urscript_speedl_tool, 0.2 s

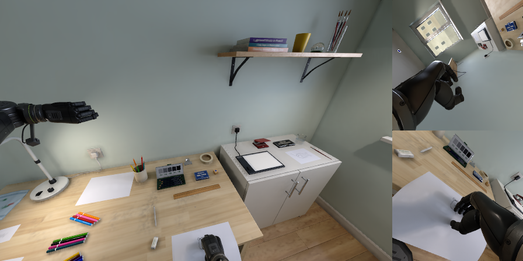R 47 748 244, -4 99 14, -24 -14 96, 25, tips 15 27 124, 21 67 125, 4 67 125, -12 68 122, -28 70 109. L -426 199 518, 35 13 93, -93 -5 35, 6, tips 17 -32 106, 18 -62 108, 7 -43 74, -10 -40 66, -21 -39 60. Camera 759, 0 48 88, 100 0 0

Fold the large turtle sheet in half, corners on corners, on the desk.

speedl(in_tool([0.000, -0.005, 0.011, -0.70, -0.03, -0.01]), a=5) # right
rq_move(189) # right
set_thumb([0.000, 0.000, 0.000]) # right
set_index([0.000, 0.000, 0.000]) # right
set_middle([0.000, 0.000, 0.000]) # right
set_ring([0.000, 0.000, 0.000]) # right
set_little([0.000, 0.000, 0.000]) # right
speedl(in_tool([-0.001, -0.002, -0.001, 0.00, 0.00, 0.00]), a=5) # left
rq_move(240) # left
set_thumb([0.000, 0.000, 0.000]) # left
set_index([0.000, 0.000, 0.000]) # left
set_middle([0.000, 0.000, 0.000]) # left
set_ring([0.000, 0.000, 0.000]) # left
set_little([0.000, 0.000, 0.000]) # left
